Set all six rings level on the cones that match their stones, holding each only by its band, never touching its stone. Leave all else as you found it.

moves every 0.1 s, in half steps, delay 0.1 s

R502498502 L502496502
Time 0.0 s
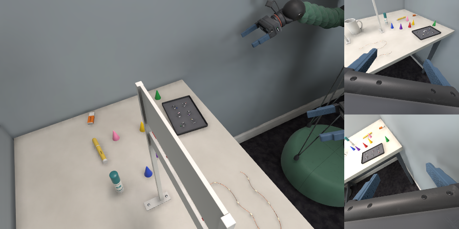C546 R574639495415548480484512598110e725649567 L593636364407537507517524595110e761640400

L488498504492504501500
L467500507482508503500
L445502510472512504500
L431500514464516505500
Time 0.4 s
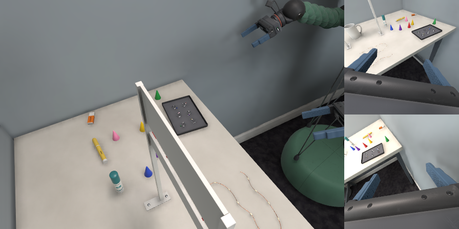C546 R574639495415548480484512598110e725649567 L586636366407536508522537590110e755642395

L420498520454520507500e437512430
L409496525445524510500e425508418
L403494530439526513500e417504413
L408490535439526513500e417498417
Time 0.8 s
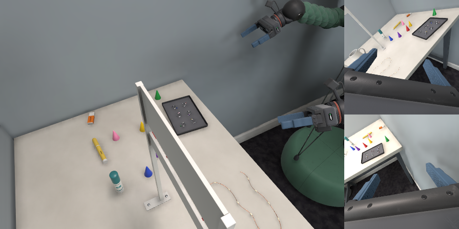C546 R574639495415548480484512598110e725649567 L565636371406533510532570564110e740643378

L413484539441524515500e418494419
L415480541440526517500e415488417
L423480539440524519500e420484421
L427478541438524521500e418476419
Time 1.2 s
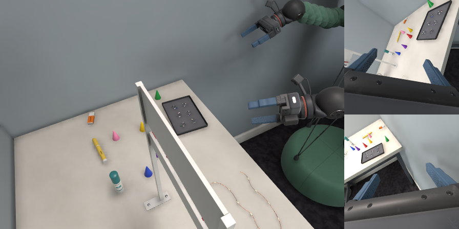C546 R574639495415548480484512598110e725649567 L546633379405526514529594519110e722641361

L436478544440524521500e422472422
L440472545441526523500e418466421
L446474544443526522500e420462425
L452472545443524524500e421456427
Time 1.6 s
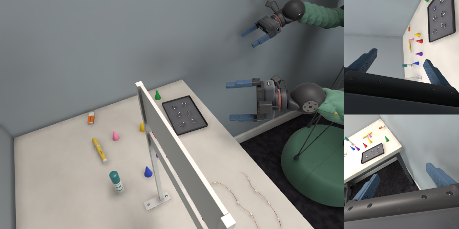C546 R574639495415548480484512598110e725649567 L532629388404518522512595472110e706634345

L456470547443526526500e421450427
L460472546443526528500e421444427
L466472545445526528500e421440431
L472474546444528530500
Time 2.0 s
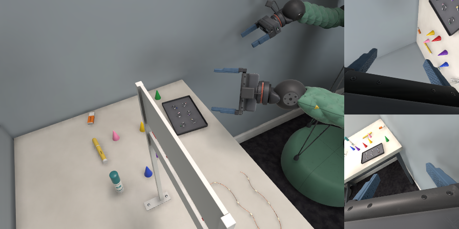C546 R574639495415548480484512598110e725649567 L522624398406510534484574434110e690623330

L478476546446528530500
L484476545448528530500
L488476544448530530500
L494482541448530530500
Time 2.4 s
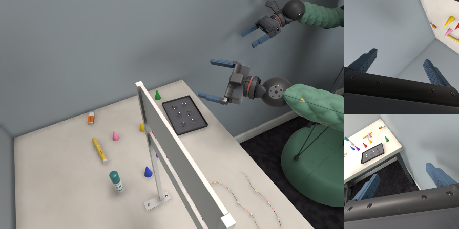C546 R574639495415548480484512598110e725649567 L518619408414506550455536418110e675609318

L498484541448532532500
L504488540450532531500
L509492535452534529500
L513496533450536529500
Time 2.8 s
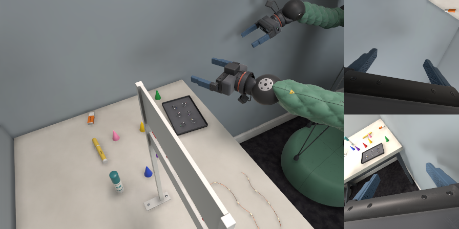C546 R574639495415548480484512598110e726649568 L518618417426509567432491427110e660590308

L516498528450536529500
L520502525450538529500e434408479
L523506521451538527500e442422488
L527508516451538525500e452436493
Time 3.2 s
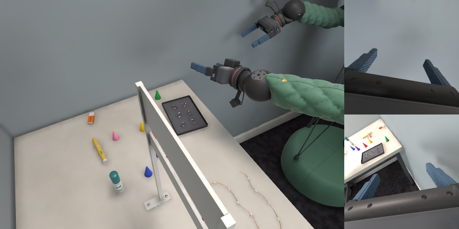C546 R574639495415548480484512598110e726649568 L521619422443522579423451458110e648571303

L528512510451540525500e459448498
L529514506451540525500e462454501
L529514502449540524500e464452501
L528514498451540521500e464460505
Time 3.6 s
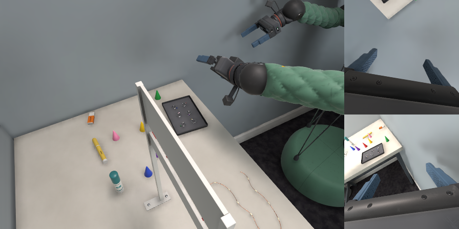C546 R574639495415548480484512598110e726649568 L527623423461543581429430504110e641559302

L525514492449542522500
L523514491447542522500
L519508489446540520500
L514502488448536520500
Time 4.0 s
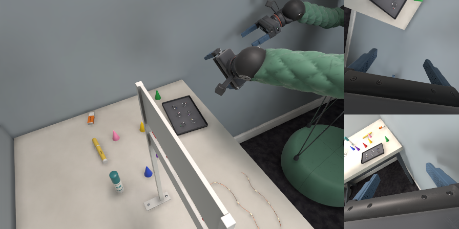C546 R574639495415548480484512598110e726649568 L531626420476568569450431551110e635551302

L506492489446536520500
L498482488445534522500
L489470494445530524500
L482454499443528526500
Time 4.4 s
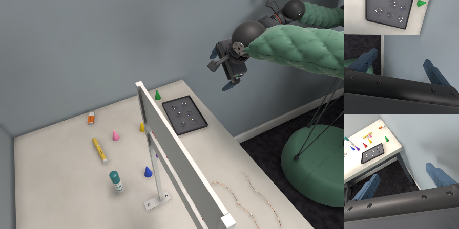C546 R574639495415548480484512598110e726649568 L530623418476587542478453585110e629549305

L475438506445524528500
L470422514446522532500
L472422518458516530500
L479430521469510525500
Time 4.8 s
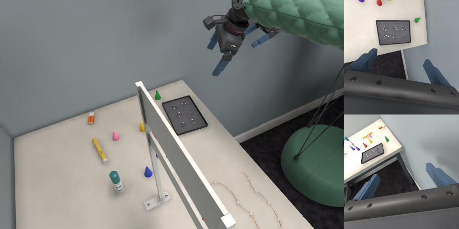C546 R574639495415548480484512598110e726649568 L524609419460591513500486599110e620547311

L484442518477506520500e467494525
L490454516484504514500
L494466511489502510500
hold
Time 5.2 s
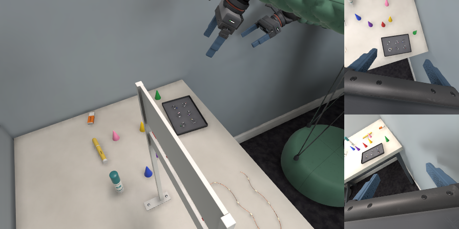C546 R574639495415548480484512598110e726649568 L521599422451587502504500600110e616545315

hold
L502496502500500502500
hold
hold
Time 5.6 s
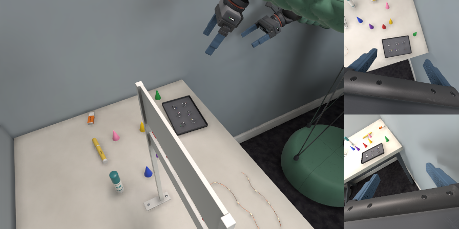C546 R574639495415548480484512598110e726649568 L521599423450586502504500600110e616545315

R502502502e490508497 L502502502e495510505
R502512502e490516497 L502512502e495520505
R502524502e490528497 L504524501e495530505
R502532500e492536497 L502532502e495538505
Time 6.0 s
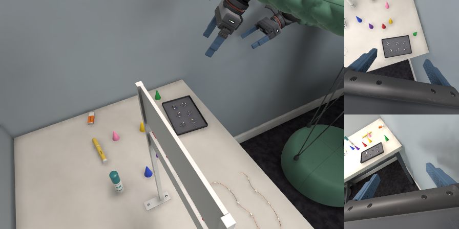C546 R574642495415548480484512598110e726653568 L521602423450586502504500600110e615549315

R502540500e492540497 L502540502e495546507
R502550502e494540499 L504548501e495550507
R502548502e494540499 L504546501e495548507
R504538501e492540499 L502538502e495544507
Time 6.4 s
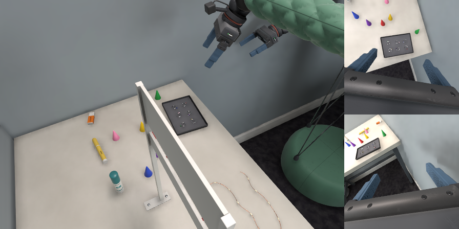C546 R574653495415548480484512598110e726661568 L521613423450586502504500600110e616558315

R504534501e492540497 L502536502e495544505
R502538502e492542497 L504538501e495546505
R502536500e490542497 L502534502e495544505
R502536500e490542497 L502536502e495544505
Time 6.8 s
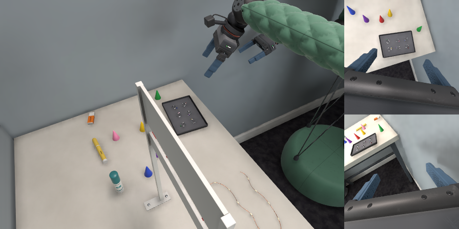C546 R574662495415548480484512598110e726671567 L521622423450586502504500600110e616567315

R502538502e492540499 L502538502e495546505
R502538502e492540499 L502536502e495546505
R502538502e492540497 L502536502e495544505
R502540502e492542497 L504538501e495544505
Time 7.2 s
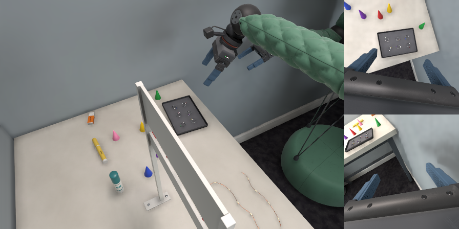C546 R574671495415548480484512598110e726679567 L521631423450586502504500600110e615576315

R502540502e492542499 L504540501e495546505
R502536500e492540499 L502536502e495546505
R502536500e492540497 L502536502e495544505
R502534502e492540497 L502534502e495542505
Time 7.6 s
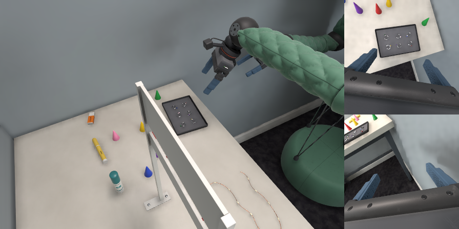C546 R574680495415548480484512598110e726689567 L521640423450586502504500600110e615585315

R502536502e492540499 L502534502e495544505
R502538502e492540499 L502534502e497544505
R502538502e492540497 L502536500e497544505
R502534502e492540497 L502534500e497544505
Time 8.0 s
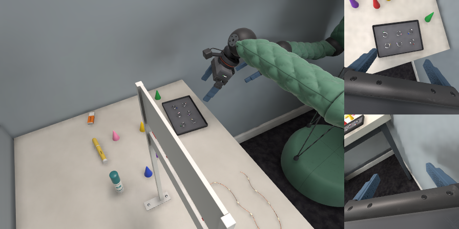C546 R574689495415548480484512598110e726697568 L521649423450586502504500600110e615594315

R502528500e490540497 L502528502e495542505
R502520500e488534498 L502520502e495534505
R500510502e490518497 L502508502e495520505
hold
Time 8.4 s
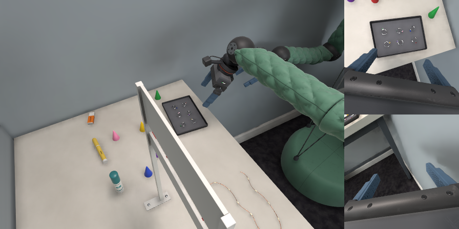C546 R574694495415548480484512598110e725704567 L520654423450586502504500600110e615600315

R502498502
hold
hold
hold
L489504506500504500460
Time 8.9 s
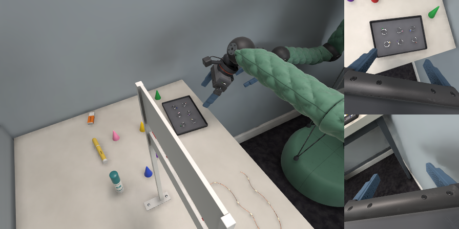C546 R574694495415548480484512598110e725704567 L521654423450586502504500600110e615600315

L469512511500506498460
L444526518500512498460
L421536524500516498460
L413540525500518498460
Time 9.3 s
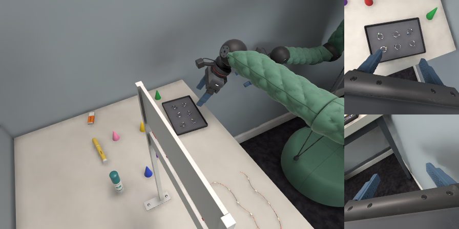C546 R574694495415548480484512598110e725704567 L511659425451587505511500599068e610604321

L415538524500518500471e457522553
L430532520500516500500e460514548
L446522516498512500500
L463512511498508502500
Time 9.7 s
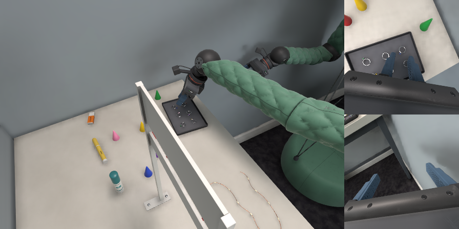C546 R574694495415548480484512598110e726704567 L494667430454588511523500597029e602607331

L481506507500504502500
R502498500 L492502503
hold
L502496502
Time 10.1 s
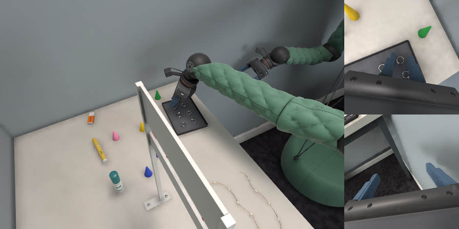C546 R574694495415548480484512598110e726704567 L489669431453588512525500597029e601608333

hold
hold
L502496502
L502494502
L504492501
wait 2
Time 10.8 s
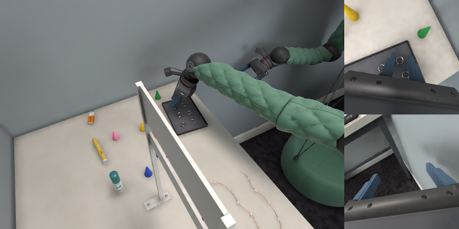C546 R574694495415548480484512598110e725704567 L490669431453588512525500597029e601608332

hold
L502498502
L502502502
L502506502
L502508502
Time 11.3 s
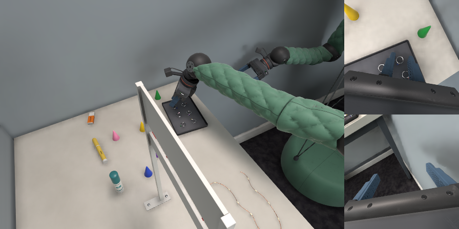C546 R574694495415548480484512598110e725704567 L490670431453588512525500597029e601608333

L502508500
L502508500
L502508500
L502508502
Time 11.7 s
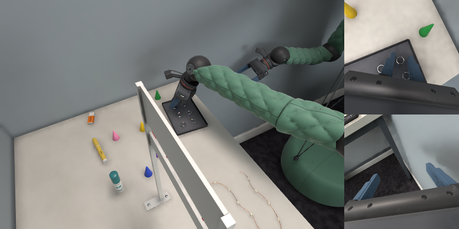C546 R574694495415548480484512598110e725704567 L489672431453588512525500597029e601609333

L502508502
L502506502
L502502502
L502500502
